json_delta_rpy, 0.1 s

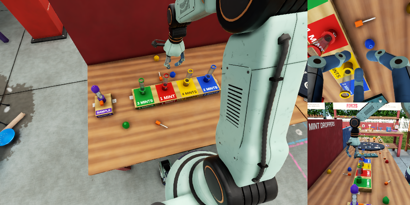R 509 -19 152, 5 -2 -100, 63 -77 4, 33, tips 0 -24 147, 21 12 147, -21 12 147. Base. Head -14 62. Camera 33 195 685, 45 -11 -88, -24 -97 0

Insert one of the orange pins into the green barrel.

{"arm": {"position": {"x": 3.1, "y": 9.1, "z": -16.0}, "rotation": {"roll": -0.7, "pitch": -0.3, "yaw": 10.4}}}
